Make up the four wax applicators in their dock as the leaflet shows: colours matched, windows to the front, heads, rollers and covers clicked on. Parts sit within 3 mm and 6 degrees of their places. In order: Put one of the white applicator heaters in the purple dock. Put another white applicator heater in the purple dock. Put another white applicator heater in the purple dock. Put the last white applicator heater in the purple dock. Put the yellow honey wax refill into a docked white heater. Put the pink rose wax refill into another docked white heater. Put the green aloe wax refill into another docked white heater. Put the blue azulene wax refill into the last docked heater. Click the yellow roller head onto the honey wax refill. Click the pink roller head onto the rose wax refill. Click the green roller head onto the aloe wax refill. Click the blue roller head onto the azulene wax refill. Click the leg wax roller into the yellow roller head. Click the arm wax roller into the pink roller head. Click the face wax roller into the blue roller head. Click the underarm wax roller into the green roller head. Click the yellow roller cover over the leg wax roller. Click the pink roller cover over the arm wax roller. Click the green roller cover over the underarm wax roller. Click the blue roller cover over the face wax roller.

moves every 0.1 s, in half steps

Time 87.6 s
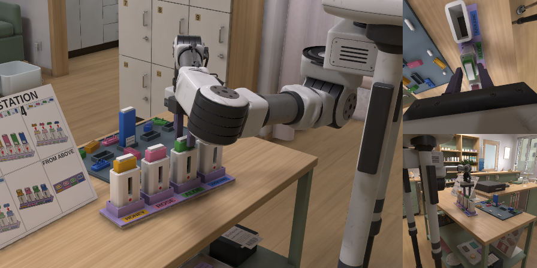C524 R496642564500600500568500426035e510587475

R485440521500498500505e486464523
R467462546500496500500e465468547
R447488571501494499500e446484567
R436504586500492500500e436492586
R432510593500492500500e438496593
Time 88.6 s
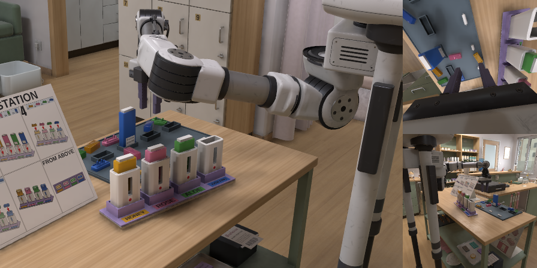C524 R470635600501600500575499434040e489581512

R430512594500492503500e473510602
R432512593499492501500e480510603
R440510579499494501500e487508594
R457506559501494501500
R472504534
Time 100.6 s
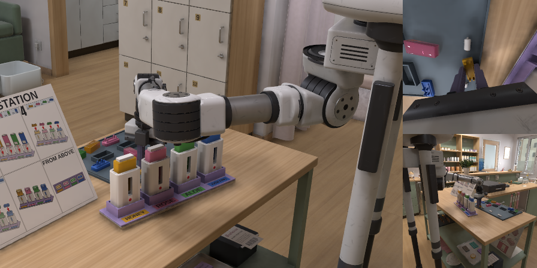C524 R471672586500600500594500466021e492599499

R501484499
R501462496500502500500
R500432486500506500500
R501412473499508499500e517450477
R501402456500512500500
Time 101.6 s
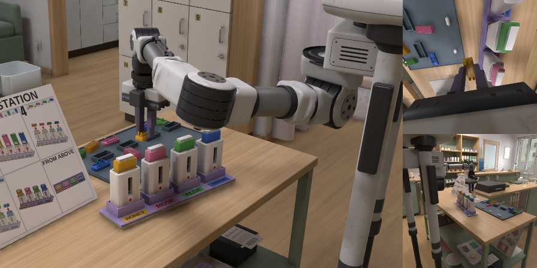C524 R471637564500600501583500444021e505584482

R502436409499528499500e559482443
R500444408499528499500
R500462414500526500500
R502486426500522500500
R501512450500516500500
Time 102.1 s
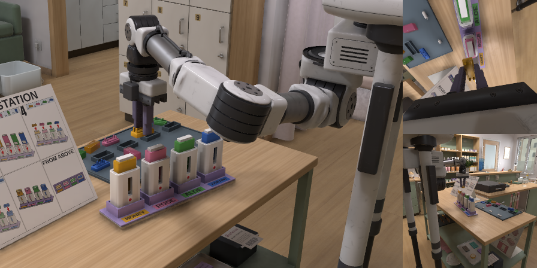C524 R472628545500600501570500429021e518583469

R500526475e514512489
R500522492
hold
hold
hold
R494502497
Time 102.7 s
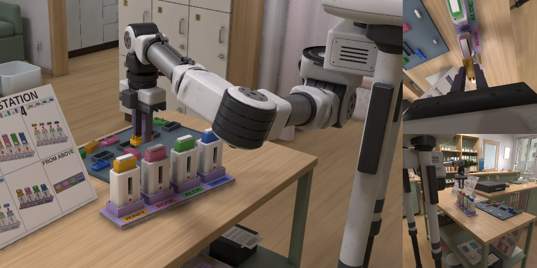C524 R471631542500600501568500426021e521585466

R487506490
R480510480
R474512475
R471512472499500501500
R470512473
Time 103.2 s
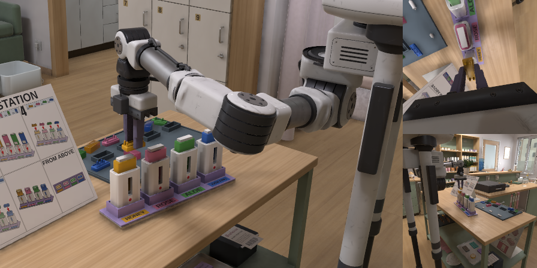C524 R466633537500600501568500426021e521588466

R476510479499498501500
R484508485
R491510492
R497512497e500502500
R499514501e500498500
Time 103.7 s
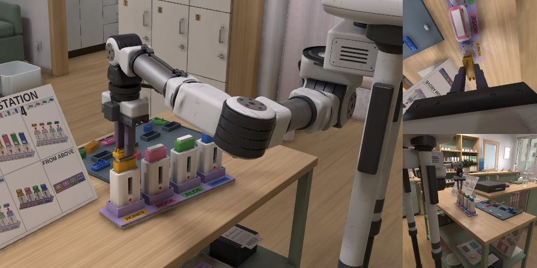C524 R463636534500600500568500427021e521589465

R500514500
R500514500
R500518500
R500522500
R500526500
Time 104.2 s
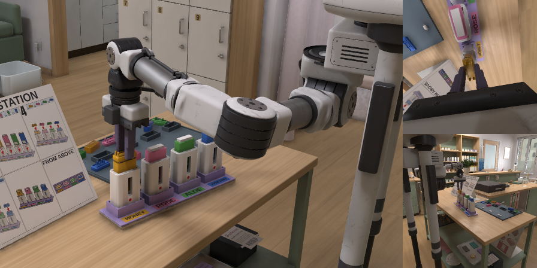C524 R463638534499600500568501427021e521590465

R500528500
R499528499
hold
hold
R499518501
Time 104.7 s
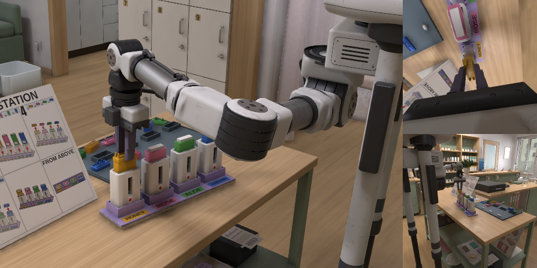C524 R463639534499600500568501427021e521590465

R500510500
R500504500
R500502500499500499514
hold
R500502500
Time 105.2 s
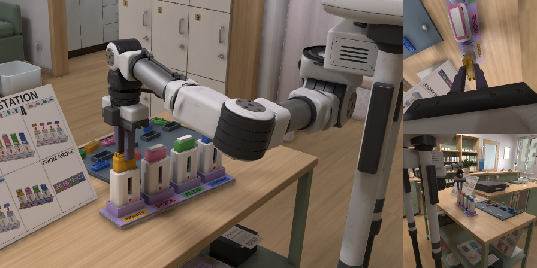C524 R463638534500600500568500427021e521590465

hold
hold
hold
R500496500500500500505
R499480501
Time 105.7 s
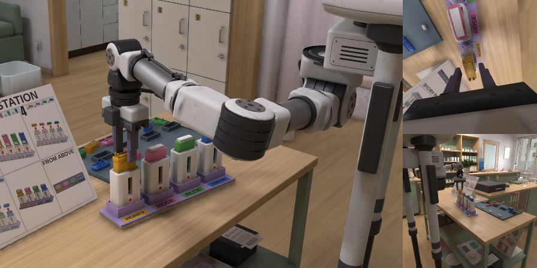C524 R463638534500600499568500427040e521590465

R497460506e497476506
R495440523e486462517
R491432544501498499500e472456531
R481448574501496499500
R476478596500496500500
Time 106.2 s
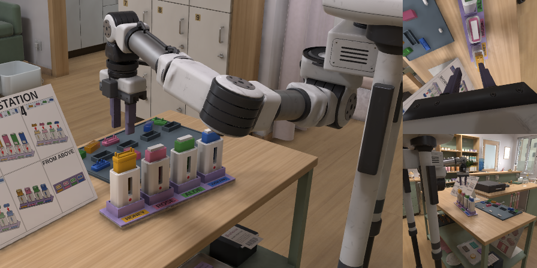C524 R460625544500600500569500428040e515582471

R473510611500496500500
R473528611500494500500e432502573
R473540608e436506577
R473546608501496501500e442512577
R474552606501496501500e443518584
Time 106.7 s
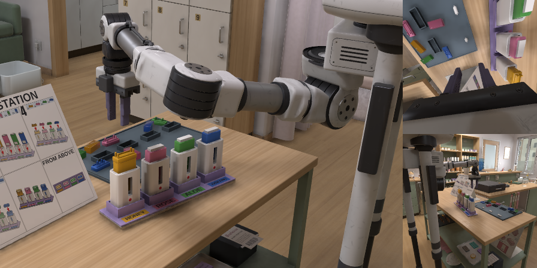C524 R454633572501600500572499431040e498583491

R474552606501494501500
R474552606500494500500
R474552606501494501500
R473554605e464522594
R474554604501496501500
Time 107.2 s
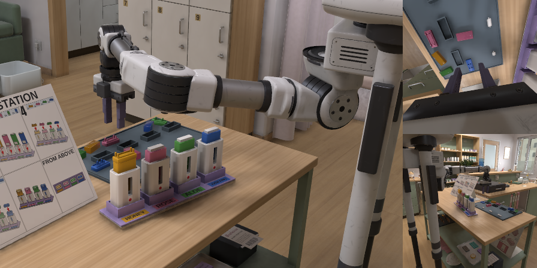C524 R447646598501600500575499434040e487589514

R473552605501494501500
R474552606
R473552605500496500500
R476550599500496500500e496530608
R480540578501496501500e501520585
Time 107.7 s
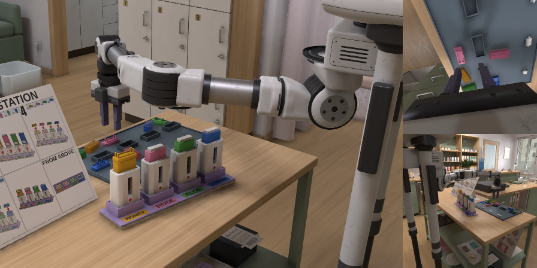C524 R442658621501600500578499437040e483597541

R485528553e504512557
R490514527500498503500
hold
hold
hold
